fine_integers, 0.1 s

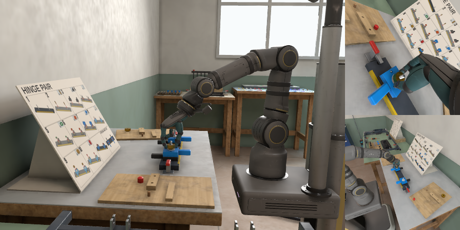R 407 152 60, 0 0 -100, 94 33 0, 10, tips 11 23 104, 13 55 105, 5 38 53. Base. Camera 336 1143 327, 7 -98 -17, -100 -7 2
40724,15219,6031,18187,25566,41,1010,1057,2338,10412,1325,5458,10477,527,3758,5273,0,0,0

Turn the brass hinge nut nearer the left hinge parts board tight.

40682,15271,6007,17306,26173,36,0,2035,6154,8298,1947,1910,8473,525,3710,5338,-19,-14,0
